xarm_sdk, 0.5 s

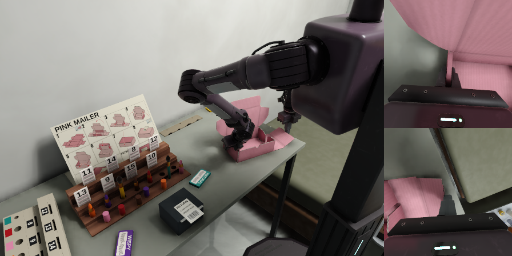R 417 -244 813, -1 -6 -100, -7 -100 7, 0. L 456 93 808, 56 -3 -83, -5 -100 0, 9. Base. Camera -390 720 1606, 74 -38 -55, -46 -89 -1
right.set_servo_cartesian([416.6, -244.3, 813.4, 176.3, 0.1, -4.1])
right.set_gripper_position(0)
left.set_servo_cartesian([455.9, 93.4, 807.7, -180.0, -34.1, -3.1])
left.set_gripper_position(72)
base.move(0.0, 0.0, 0.0)

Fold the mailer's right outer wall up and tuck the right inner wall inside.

right.set_servo_cartesian([422.5, -192.6, 835.6, 178.1, -2.4, -3.8])
right.set_gripper_position(124)
left.set_servo_cartesian([456.1, 93.8, 802.6, -180.4, -35.7, -2.8])
left.set_gripper_position(64)
base.move(-0.1, -0.3, 0.0)
